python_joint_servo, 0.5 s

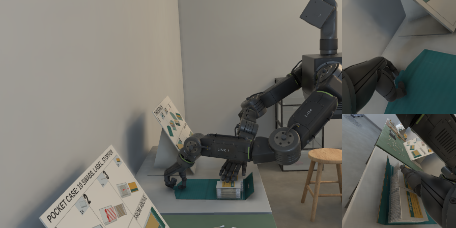R joints 60 -5 -91 82 39 -46 30, 408 248 18, 6 13 -99, 39 91 14, 26, tips 47 87 62, 22 122 80, 6 129 86, -15 122 82, -34 103 71. L joints 42 36 -37 70 49 -58 -5, 636 288 0, -1 7 -100, -94 33 3, 8, tips 14 -25 90, 14 -56 92, 5 -36 62, -8 -33 55, -18 -33 50. Torso joints 700. Base. Camera 399 1532 532, 18 -96 -19, -98 -17 -7
right.servo_j([1.050, -0.079, -1.594, 1.435, 0.686, -0.803, 0.526])
right.gripper.move(0.026)
right.move_thumb(0.047, 0.087, 0.062)
right.move_index(0.022, 0.122, 0.080)
right.move_middle(0.006, 0.129, 0.086)
right.move_ring(-0.015, 0.122, 0.082)
right.move_little(-0.034, 0.103, 0.071)
left.servo_j([0.738, 0.630, -0.653, 1.229, 0.851, -1.005, -0.092])
left.gripper.move(0.008)
left.move_thumb(0.014, -0.025, 0.090)
left.move_index(0.014, -0.056, 0.092)
left.move_middle(0.005, -0.036, 0.062)
left.move_ring(-0.008, -0.033, 0.055)
left.move_little(-0.018, -0.033, 0.050)
torso.move(0.700)
base.move(0.000, 0.000, 0.000)

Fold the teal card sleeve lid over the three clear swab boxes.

right.servo_j([1.059, -0.093, -1.603, 1.411, 0.725, -0.817, 0.503])
right.gripper.move(0.010)
right.move_thumb(0.048, 0.087, 0.063)
right.move_middle(0.007, 0.115, 0.098)
left.servo_j([0.611, 0.690, -0.595, 1.351, 0.859, -0.844, -0.081])
left.gripper.move(0.007)
left.move_thumb(0.014, -0.024, 0.091)
left.move_index(0.014, -0.053, 0.091)
left.move_ring(-0.008, -0.034, 0.055)
left.move_little(-0.018, -0.032, 0.050)
